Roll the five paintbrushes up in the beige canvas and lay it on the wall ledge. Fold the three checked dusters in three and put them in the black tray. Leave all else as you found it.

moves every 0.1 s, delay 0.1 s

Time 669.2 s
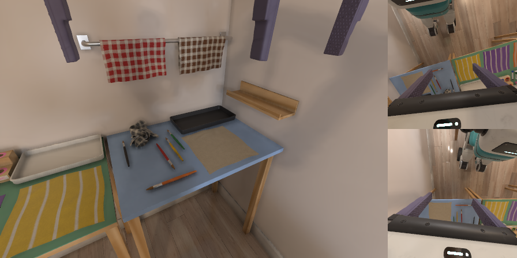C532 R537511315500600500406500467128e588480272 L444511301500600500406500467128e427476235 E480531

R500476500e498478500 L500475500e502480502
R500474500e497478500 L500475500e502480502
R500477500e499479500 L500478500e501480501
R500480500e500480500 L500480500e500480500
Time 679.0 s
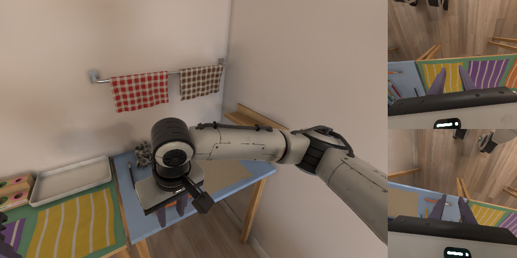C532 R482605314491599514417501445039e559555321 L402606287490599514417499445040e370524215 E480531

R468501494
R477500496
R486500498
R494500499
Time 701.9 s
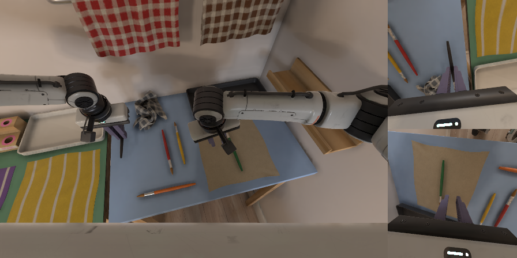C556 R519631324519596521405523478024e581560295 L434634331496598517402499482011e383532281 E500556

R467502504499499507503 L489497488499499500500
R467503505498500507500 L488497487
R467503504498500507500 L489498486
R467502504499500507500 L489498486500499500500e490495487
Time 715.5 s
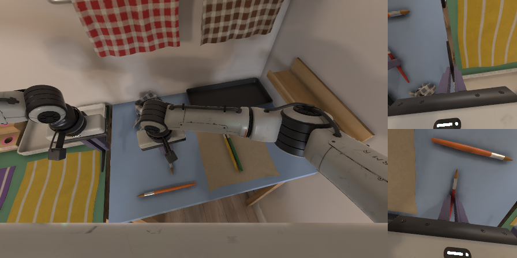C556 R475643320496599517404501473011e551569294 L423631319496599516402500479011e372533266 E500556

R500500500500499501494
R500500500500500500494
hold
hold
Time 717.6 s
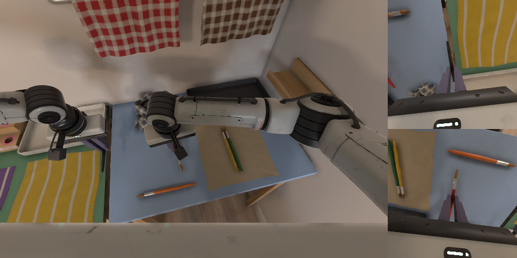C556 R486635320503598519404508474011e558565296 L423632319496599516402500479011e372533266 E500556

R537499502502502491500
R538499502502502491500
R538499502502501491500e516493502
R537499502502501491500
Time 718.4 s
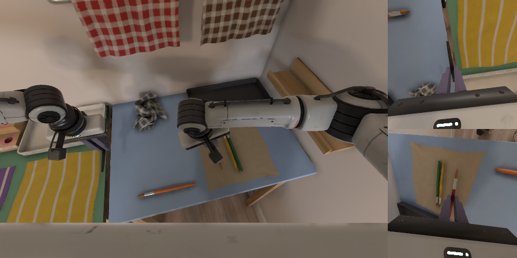C556 R519634321529593525408534479011e573561296 L423631319496599516402500479011e372533266 E500556

R522503501502501495500
R515505501501501497500
R509507500
R506508500e503500499
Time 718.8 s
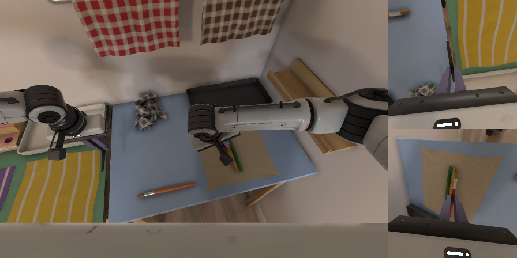C556 R527635322535590526411540481011e577561295 L423631319496599516402500479011e372533266 E500556

R505508500e502500499
R504507500e502501499
R502507499
R501506499
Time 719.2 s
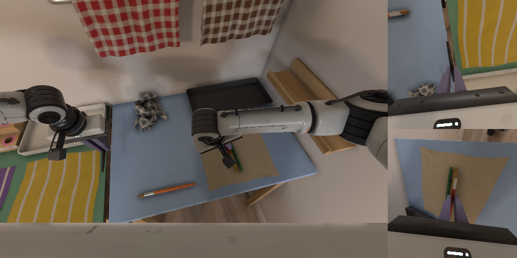C556 R530639321535590526411540481011e579562295 L423632319496599516402500479011e372533266 E500556

R500505500
R500503500
R500502500
hold
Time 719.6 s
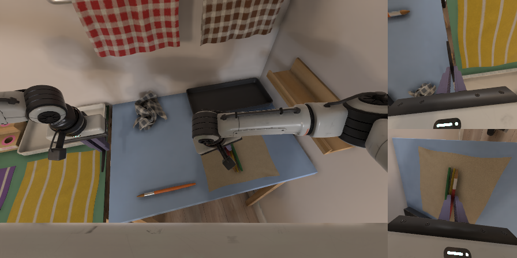C556 R530641321535590526411540481011e579563294 L423631319496599516402500479011e372533266 E500556

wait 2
R500500500500500500508
R500500500500500500510
R499500499500500500507
hold
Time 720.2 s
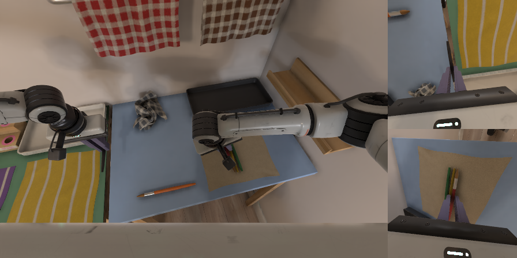C556 R530641321535590526411540481021e579563294 L423631319496599516402500479011e372533266 E500556

hold
hold
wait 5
R500498500 L502500499
R499497499 L504499499
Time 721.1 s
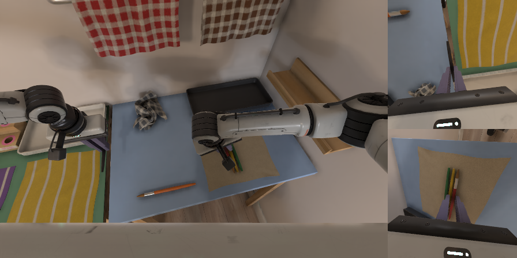C556 R529641321535590526411540480018e579563294 L423631319496599516402500479011e372533266 E500556

R498495499 L507499499
R497492498 L510498498
R498490499500501499500 L514498498
R499490501 L518498499501500499500
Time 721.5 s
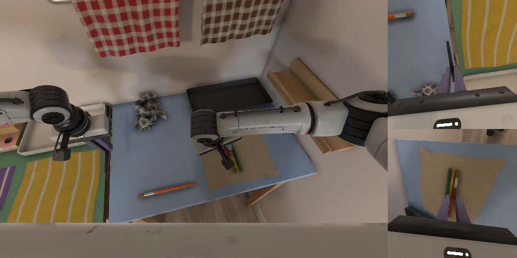C556 R529638320535590526411540481018e578562295 L427631318496599516402500479011e373533268 E500556

R501489504498501498500 L523498499501500498500
R503488508497500498500 L526498499501500497500
R506488511497501497500 L528498499501500496500
R508488513497501497500 L530498500501500495500
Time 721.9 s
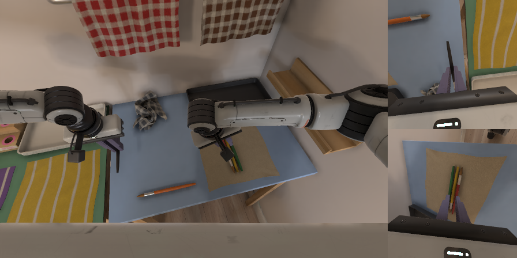C556 R529633323538590523412542480018e577560296 L437630317499598518402503479011e376533273 E500556

R508489515497501497500 L532498501502500495500e512501515
R510490517498501497500 L533499500502500495500e514500516
R513493518498501497500 L535500500501500494500
R517495520498501498503 L536500502501500494500
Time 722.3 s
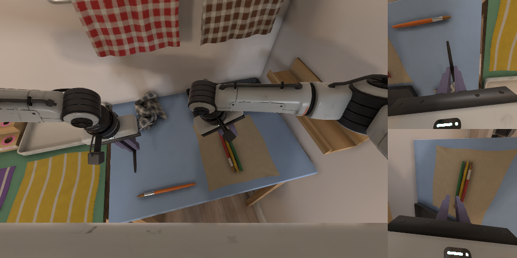C556 R534628330542589519413546480018e577556297 L452629317507598520403511479011e381534279 E500556

R519497522498501498500 L537501503502500494500
R521498523499501498505 L539501503502500494500
R521498524499501498500 L539501502502500493500e518505515
R521499524499501498507 L538501503502501493500
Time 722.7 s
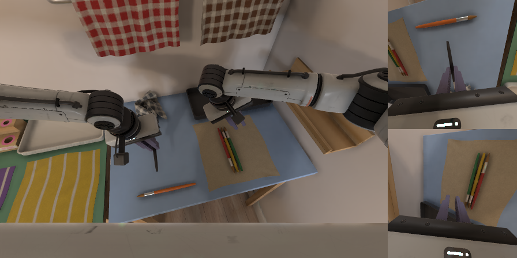C556 R542627339545588515414548480021e578554298 L469630318515596522404520479011e389537286 E500556

R520499524499501498500 L538501502501501493500
R520499523499501498500 L539501502501500493500
R518498521 L538501503502500494500
R516499518500501499500 L537501503502500495500e522509512
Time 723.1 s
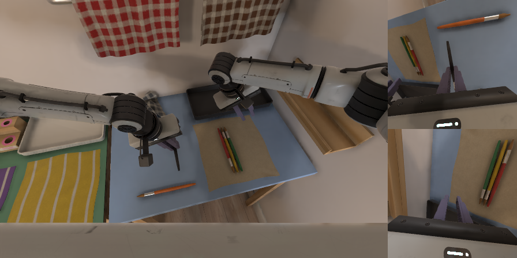C557 R551628348548587513416550479025e579553297 L486632316524594524407530478011e398542288 E500556

R512499513e498495502 L536502502502500495500e524508512
R506499508500500499500 L535503502501500495500
L534503501501500496500
R501501500 L534502502501500496500
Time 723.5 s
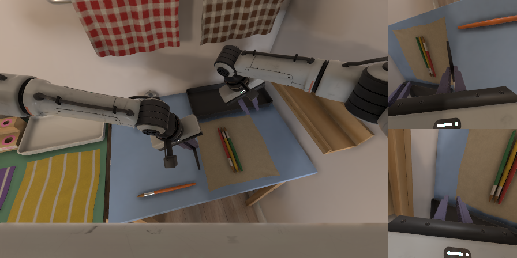C556 R556626355549586512416551481025e578550299 L501631320531592525409536480011e408545297 E500556

L534503502501500496500
L533503502501500496500e525508506
L530504501501500497500e524507505
L526504501501500497500e521508503
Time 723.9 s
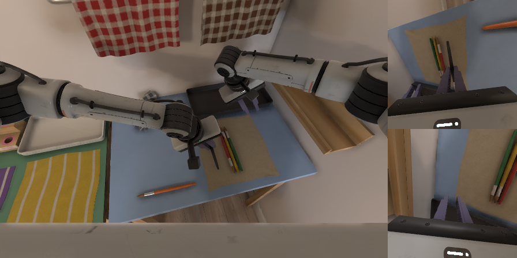C556 R556626355549586512416551481025e578550299 L516633320536590526411541481011e419550300 E500556

L520505501
L514506500
L509507500501500499500
L505508500
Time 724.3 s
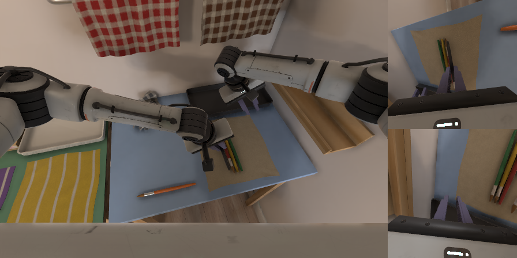C556 R556626355549586512416551481025e578550299 L525635320538589527412543481011e427553301 E500556

L503508500
L503507500
L502507500
L501506500
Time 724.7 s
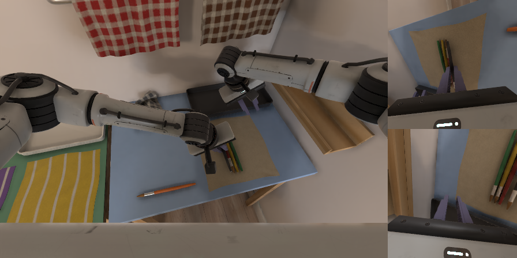C556 R556626355549586512416551481025e578550299 L526639320538588527412544481011e429556300 E500556

L501504500
L501503500
L500502500
L500501500
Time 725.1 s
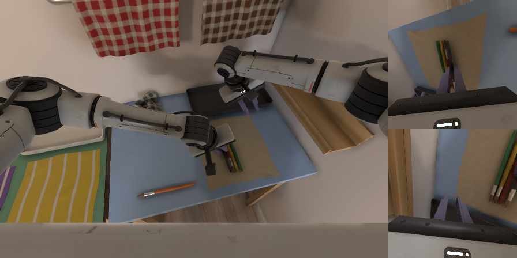C556 R556626355549586512416551481025e578550299 L526641320538588527412544481011e429557300 E500556

L500501500
hold
hold
hold
L500499500499500501508
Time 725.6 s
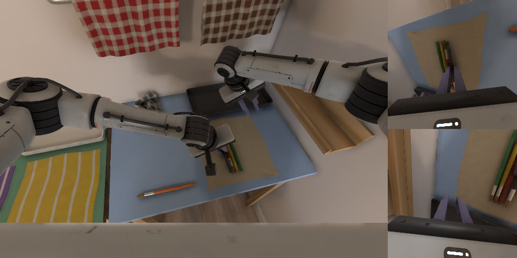C556 R556626355549586512416551481025e578550299 L526641320538588527412544481011e429558300 E500556

L500499500499500501510
L500499501500500500507
hold
hold
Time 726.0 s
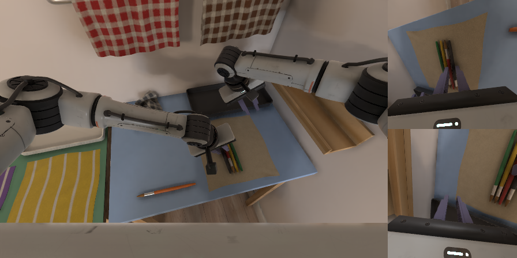C556 R556626355549586512416551481025e578550299 L526641321538589527412543481021e430557300 E500556

hold
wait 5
L500499500
L499497499
L498494498
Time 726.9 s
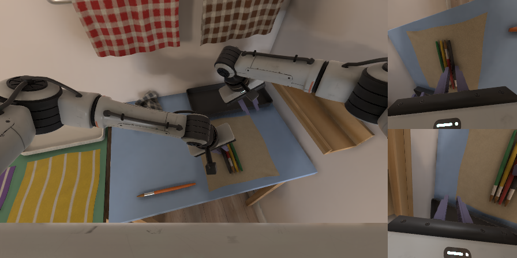C556 R556626355549586512416551481025e578550299 L526640320538589527412543481018e429557300 E500556

L497492498
L495491497500501501500e496491502
L493491496500502502503e494490502
L491491495500505502500e493488502
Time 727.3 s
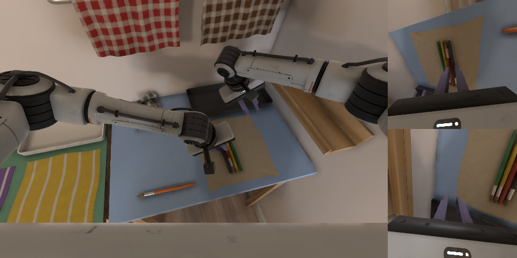C556 R556626355549586512416551481025e578550299 L525637319537589527411543482018e428555301 E500556

L489491494501507503504
L488491493501509504500
L487492493501510505500
L486493492502511505500
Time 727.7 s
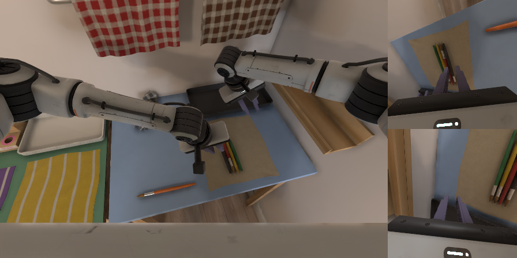C556 R556626355549586512416551481025e578550299 L520633317536590524408538493022e424549301 E500556

L486495491502512505500
L485497490502513505503
L484498488502514505500
L483500487502516505500
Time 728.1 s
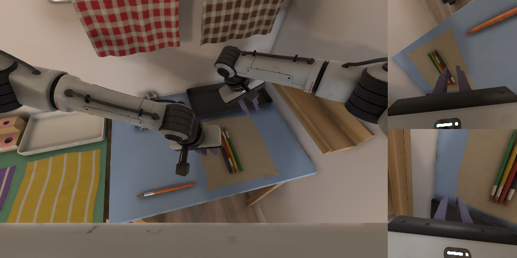C556 R556626355549586512416551481025e578550299 L513631313533592521406531512025e420544301 E500556

L484501487502517504500e489488498
L483501487501517504500e490487498
L483501487502517505500e490489498
L483501486502517505500e492489498
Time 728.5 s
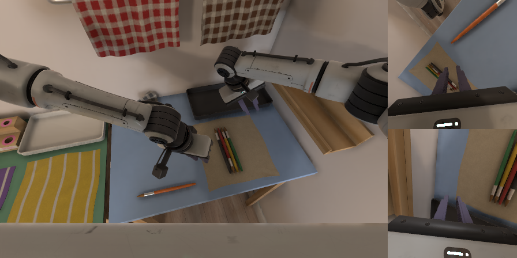C556 R556627355549586512416551481025e578550299 L505631307532594515411524537025e415539301 E500556

L483501486502517504503
L483502486502517504500
L483502486502517504500
L483501487502517504500
